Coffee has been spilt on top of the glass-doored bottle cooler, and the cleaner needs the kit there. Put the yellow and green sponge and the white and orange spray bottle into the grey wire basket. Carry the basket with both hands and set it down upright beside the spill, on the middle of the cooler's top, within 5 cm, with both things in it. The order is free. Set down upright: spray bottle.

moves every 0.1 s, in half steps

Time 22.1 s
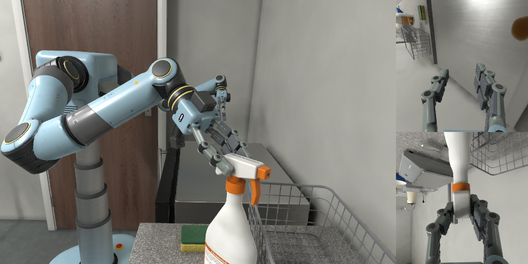C517 R519539343558554439573500568025e417547371 L536570553503564423498577564047e460560587

R486416503497498499500
R493410504496494497500
R502410504498492496500
R511412503498490496500
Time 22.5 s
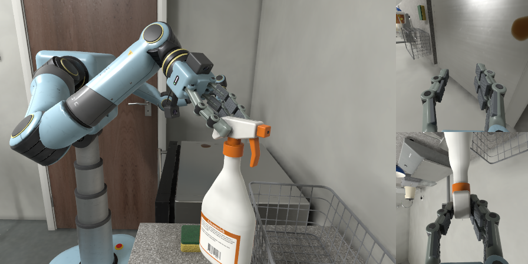C517 R517522343560554441570500571025e423543372 L536570553503564423498577564047e460560587

R524422503498484496500
R541436501498478496500
R555450500498474496500
R564462502498470496500
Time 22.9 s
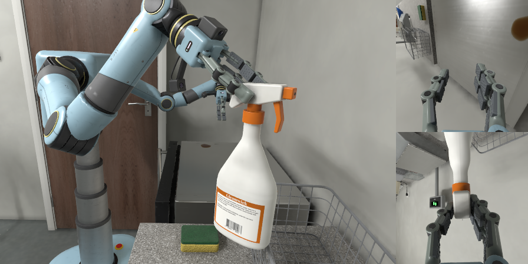C517 R525509343567554450560500580025e437540378 L536570553503564423498577564047e460561587

R568474505498468496500
R570484504501466497500
R568494505501464497500
R568500505499464498500
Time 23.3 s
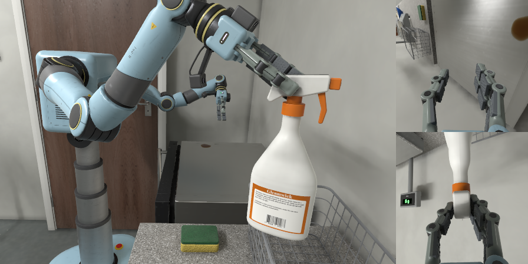C517 R540507343578553467539500592025e446534384 L536570553503564423498577564047e460561587

R561510504499468498500
R555522505499472498500
R541540505502478499500
R529554503500484500500
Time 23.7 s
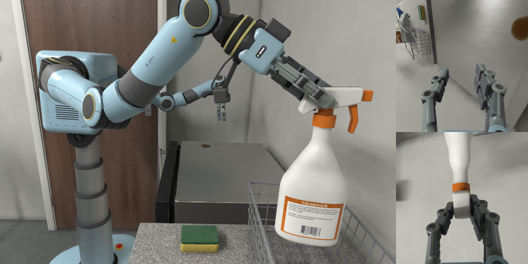C517 R553512343583553484519500598025e451529388 L536570553503564423498577564047e460561587

R517566502500490500500
R505572502
R498576501
R494576501
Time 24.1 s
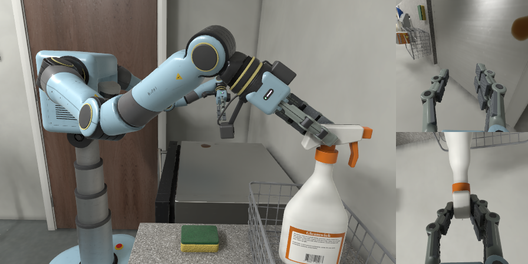C517 R556528343584553488514500599025e448537387 L536570553503564423498577564047e460560587

R494576501
R494574501
R496566500
R496554502
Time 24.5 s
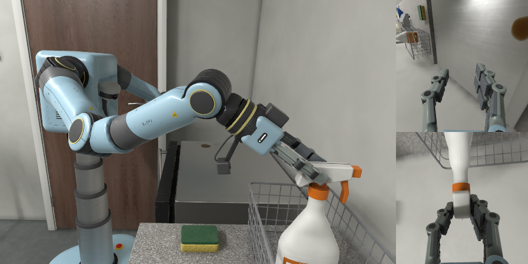C517 R555544343584553488514500599025e443546385 L536570553503564423498577564047e460560587

R496538502
R495526503
R494516501
R496514500
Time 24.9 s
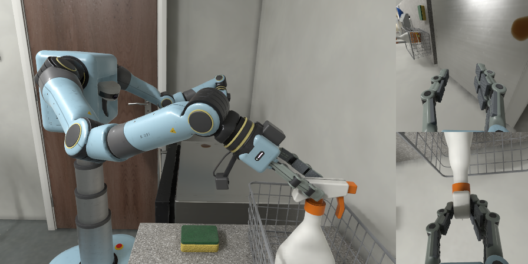C517 R555550344584552488514500599025e441549385 L536570553503564423498577564047e460560587

R497516499
R500516500
hold
hold
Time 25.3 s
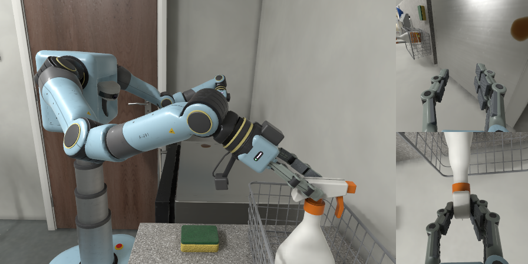C517 R555550344585552488514500599025e441549385 L536570553503564423498577563047e460561587

R499508498
R499504498502500504529
hold
R498502501
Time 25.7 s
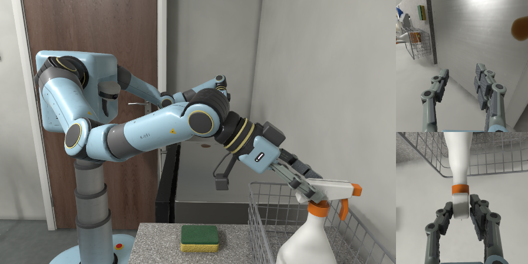C517 R555550343584553488514500599034e441548385 L536570553503564423498577564047e460561587

hold
hold
hold
R498498501
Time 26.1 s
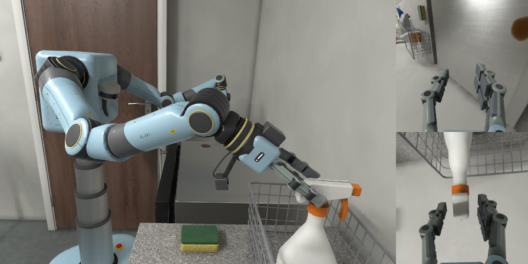C517 R555550343584553488514500599054e441548385 L536570553503564423498577564047e460560587

R490488503
R479476502
R462460505
R451448510
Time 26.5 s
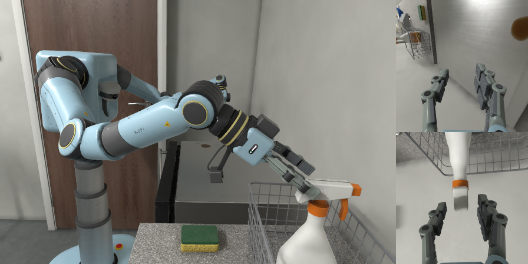C517 R551546344584553488515500599054e438548382 L536570553503564423498577564047e460560587

R453452527501496506500
R467470549504494512500
R497502579507490521500
R521534600511486528500
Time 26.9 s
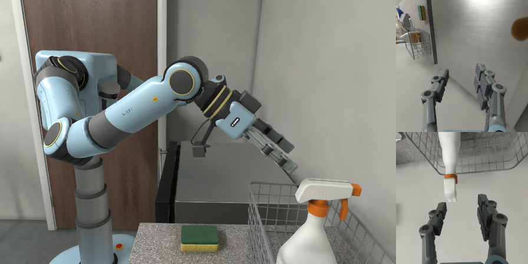C517 R545540353580560492511499599054e435548380 L536570553503564423498577564047e460560587

R540558610511484533500
R548572611510486536500
R550576607510488536500
R548578603507490535500
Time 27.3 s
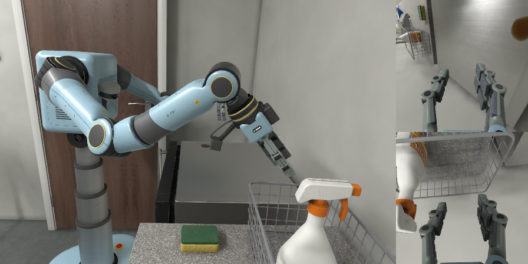C517 R554554375563577504503493600054e453549396 L536570553503564423498577564047e460561587

R541578598504490534500
R534572590503492530500
R523556569501494522500
R513538545499496514500
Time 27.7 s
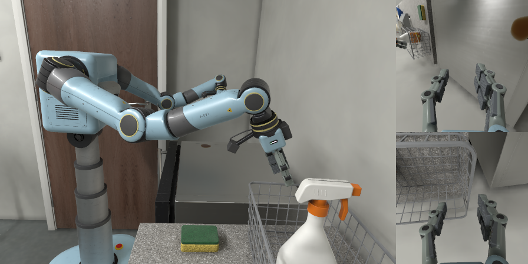C517 R562569393545589509498491600054e465544412 L536570553503564423498577564047e460561587

R504518520499498507500
hold
hold
hold
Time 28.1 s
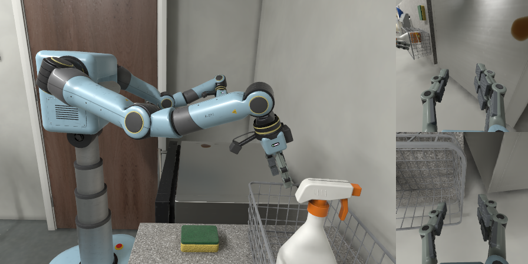C517 R563571396542590509498491600054e466543414 L536570553503564423498577564047e460560587

R503510501
R508522502500502500490
R511536503
R511540503500500500484
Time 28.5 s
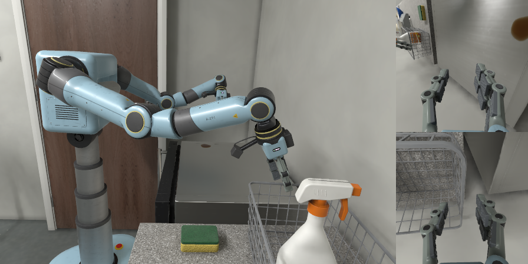C517 R564576396542590509498491600045e467543415 L536570553503564423498577564047e460560587

R508536502
R505524502500500500462
R503512501
hold
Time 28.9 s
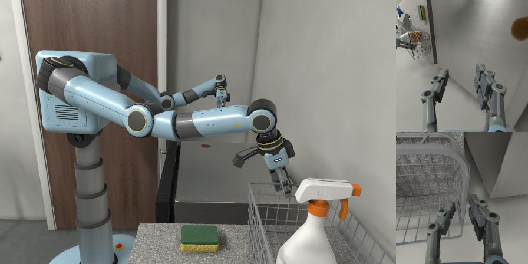C517 R566582396542590509498491600019e467543416 L536570553503564423498577564047e460560587

hold
hold
hold
hold
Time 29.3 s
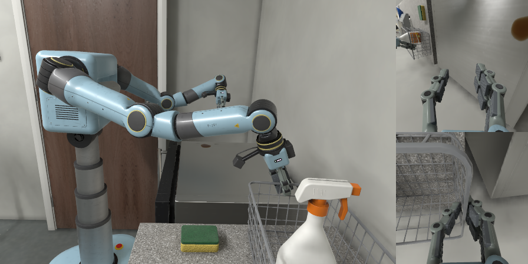C517 R566582396542590509498491600005e467543416 L536570553503564423498577564047e460560587

hold
R498498508
R496498518
R493496533
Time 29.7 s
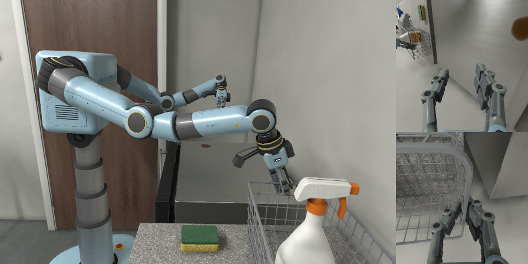C517 R566582398542590509498491600005e467544416 L536570553503564423498577564047e460560587

R491494543502500499500
R490488558504498500500
R488484567506498499500
R486478576508498498500
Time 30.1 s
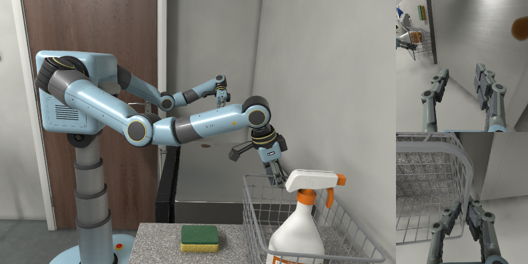C517 R564581408542590511497490599005e465551420 L536570553503564423498577564047e460560587

R485480578508498498500
R485480578506498499500
R486484580504498500500
R486488580504498500500
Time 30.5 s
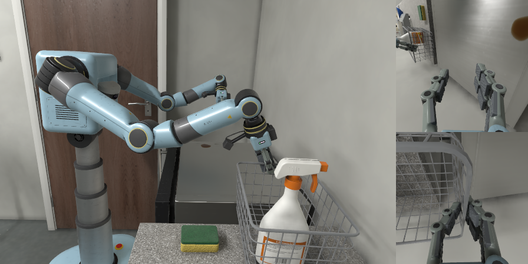C517 R561578424542590514495486599005e464558426 L536570553503564423498577564047e460560587

R486492580
R486496580502498499500
R486496580
R486496580500498500500
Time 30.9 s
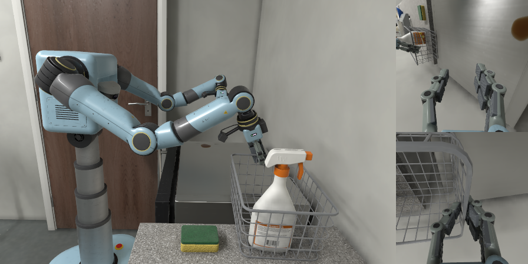C517 R558578440542590516494486599005e464563435 L536570553503564423498577564047e460560587

R486496580500498500500
R486498580497498499500
R486504580497496499500
R486508580496496500500
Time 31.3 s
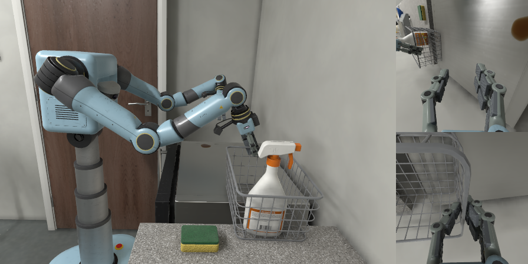C517 R555577455542590514493488599005e463566446 L536570553503564423498577564047e460560587

R487514582496498502500
R489512581496500502500 L500500500
R488512579496498502500
R487508577
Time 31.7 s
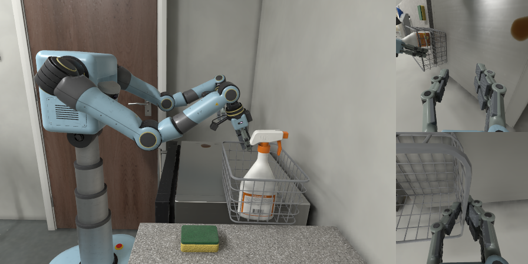C517 R553579472542590512492491599005e461568460 L536570553503564423498577564047e460561587

R487504573
R489504565
R491502555
R492502540
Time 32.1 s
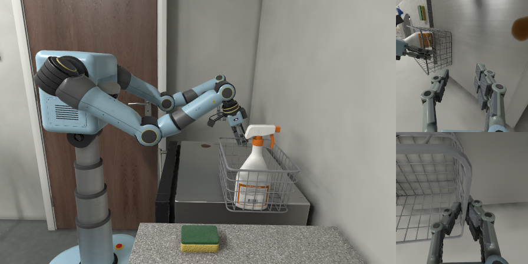C517 R551579484542590511491492599005e459567469 L536570553503564423498577564047e460561587

R494502528
hold
R498502505
hold
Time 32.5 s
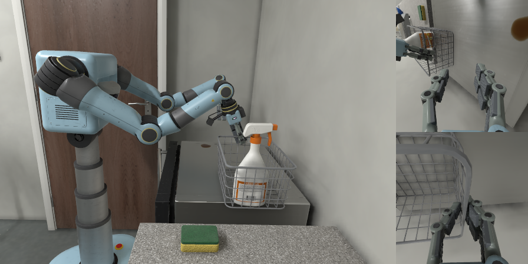C517 R551579488542590512491491599005e458567472 L536570553503564423498577564047e460561587

hold
R500502500500500500538
hold
hold
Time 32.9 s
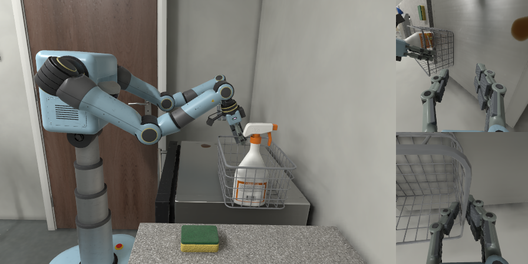C517 R551579488541590512491491599016e458567472 L536570553503564423498577564047e460561587

hold
L498498501
hold
R497492499
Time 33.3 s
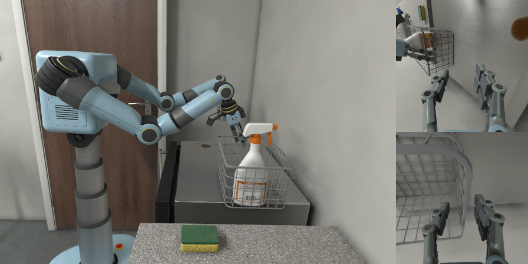C517 R551579488541590512491491599044e458567472 L536570553503564423498577564047e460561587

R495480498
R489460497
R485438492502498499500
R478430476505498493500
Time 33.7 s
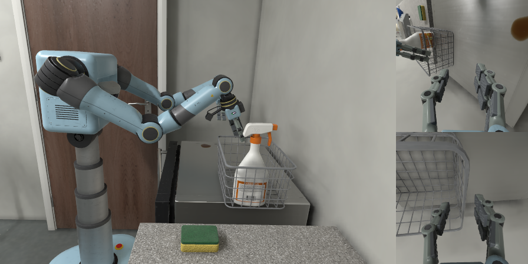C517 R549572487542590513490491599044e460565472 L536570553503564423498577563047e460561587

R469434451510498485500
R458448425513498477500
R446462402515498472500
R436474389507498471517
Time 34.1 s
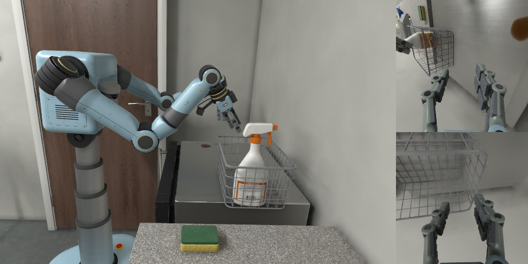C517 R540560474555581520487484598044e456573461 L536570553503563423498577563047e460560587

R429484384500498475500 L499498498
R427494385493498483540
R428506382487498493540
R431520378484500504538
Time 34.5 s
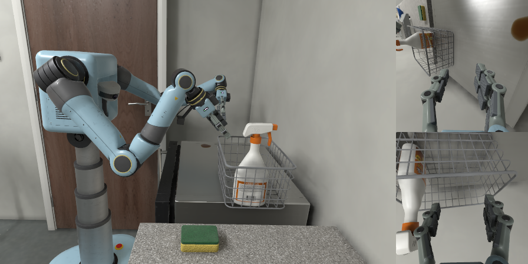C517 R526559450565574519484490598080e446583432 L536570553503563423498577563047e460560587

R439534376481500515500
R447544374480502522500
R457552373481504528500
R466560376486506533500
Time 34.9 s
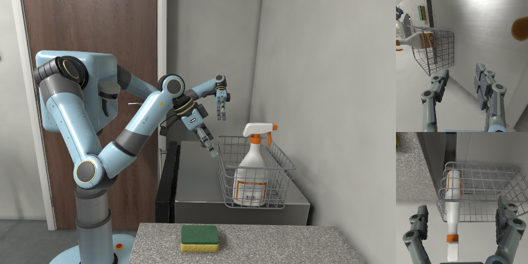C517 R515568425555583507485501599104e433578401 L536570553503563423498577563047e460560587

R472564379489506535500
R475566380493506533500
R476568382496508531500
R474568387500508530500
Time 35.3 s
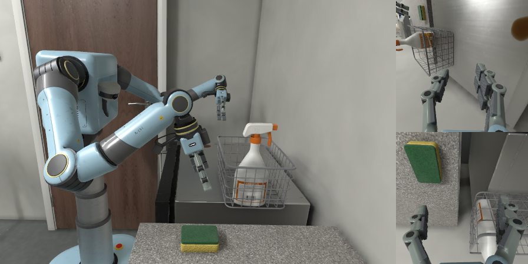C517 R510582401533594501489503599104e424569387 L536570553503564423498577564047e460561587

R473566394502508526500
R475556411501508520500
R480540436500506513500
R487522464499504507500
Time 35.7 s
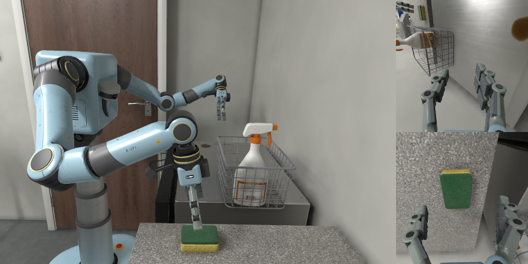C517 R505594382518598502493499600104e420565382 L536570553503564423498577564047e460561587

hold
R499500498
hold
hold
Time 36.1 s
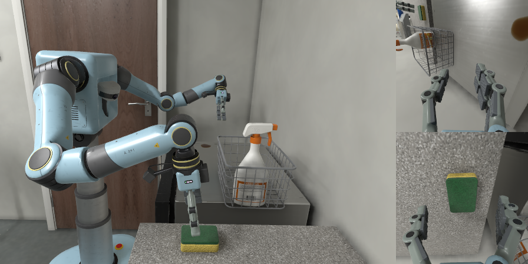C517 R505595380517598501494500600104e420565381 L536570553503564423498577564047e460561587

R503514501500502500500
R507530501500502500493
R510544502500502500500
R510550502500502500488
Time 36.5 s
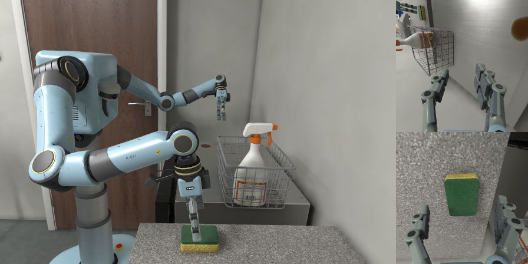C517 R506600380517598501495500600097e420567384 L536570553503564423498577564047e460561587

R508550502
R507542501500500500497
R504532500
R503522501500500500460
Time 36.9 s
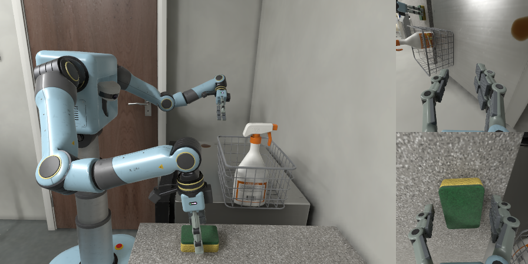C517 R508609380517599502496499600089e421571387 L536570553503564423498577564047e460561587

R501512502497500499460
hold
R500498500500500500500
hold
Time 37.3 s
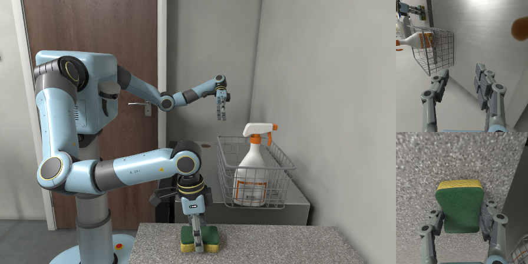C517 R508611381517599501496500600053e421572388 L536570553503564423498577564047e460560587

hold
hold
R498500501500500500496
hold
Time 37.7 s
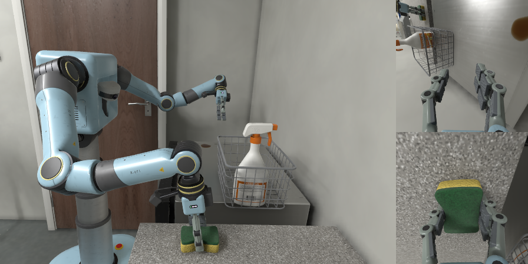C517 R508611381517599501496500600051e421572388 L536570553503564423498577564047e460560587

hold
hold
hold
hold
